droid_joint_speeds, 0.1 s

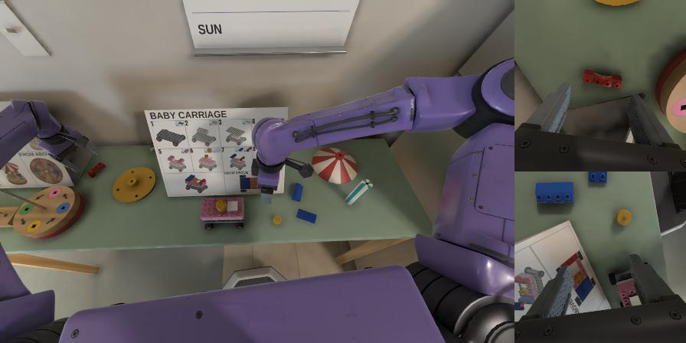R joints 122 32 61 122 -49 -80 28, 383 -73 128, 0 0 -100, -96 27 0, 76. L joints 103 47 45 43 94 83 -157, 607 565 77, 6 11 -99, -85 53 0, 76. Torso joints 693. Base. Camera 120 -9 617, 55 -7 -83, -12 -99 0

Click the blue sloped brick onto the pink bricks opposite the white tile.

[0.10, 0.59, -0.37, 0.09, -0.21, -0.04, -0.22, 0.20, 0.00, 0.00, 0.00, -0.01, 0.00, 0.00, 0.00, 0.19, 0.000, 0.000, 0.000, 0.00]
